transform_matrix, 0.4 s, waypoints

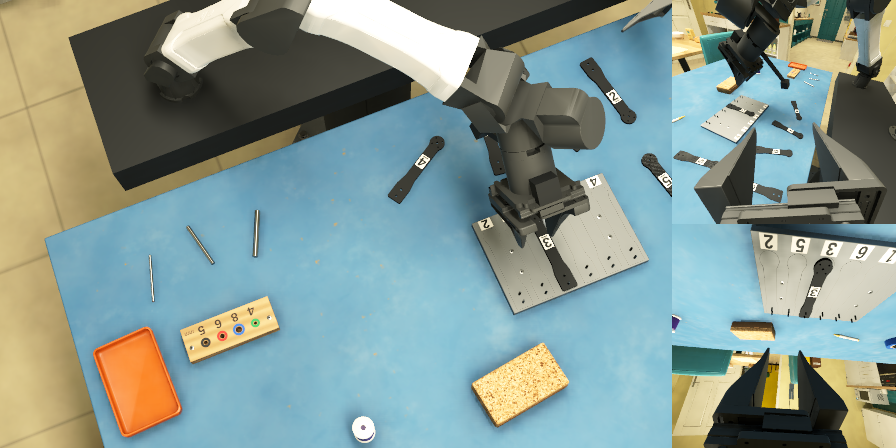R 485 55 914, 69 -1 -72, 1 100 0, 38. L 260 251 995, 34 -88 -33, -89 -41 19, 75. Camera 802 -250 2045, -35 6 -93, 36 93 -7
right matrix: -0.721 0.007 0.693 0.485 0.002 1.000 -0.007 0.055 -0.693 -0.003 -0.721 0.914; gripper: 0.038
left matrix: 0.300 -0.892 0.338 0.260 -0.229 -0.411 -0.882 0.251 0.926 0.187 -0.328 0.995; gripper: 0.075

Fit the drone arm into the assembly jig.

right matrix: -0.730 0.005 0.684 0.471 -0.007 1.000 -0.015 0.043 -0.684 -0.016 -0.730 0.919
